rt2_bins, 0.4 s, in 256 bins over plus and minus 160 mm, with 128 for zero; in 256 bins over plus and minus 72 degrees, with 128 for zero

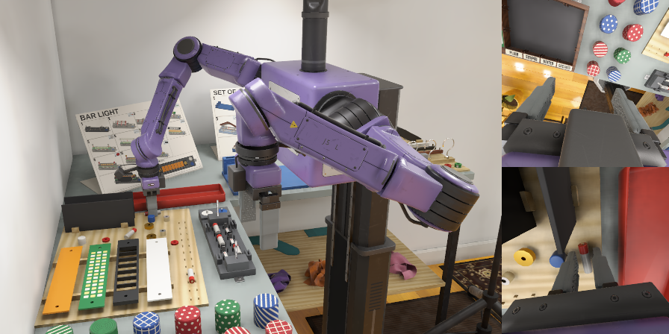R 435 -316 844, 0 0 -100, -5 -100 0, 25. L 350 421 1133, 0 0 -100, 0 -100 0, 94. Base. Camera 613 1155 1540, -30 -88 -36, -94 33 -1

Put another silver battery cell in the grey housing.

0 127 128 128 128 128 128 254 128 128 128 128 128 128 0 128 128 128
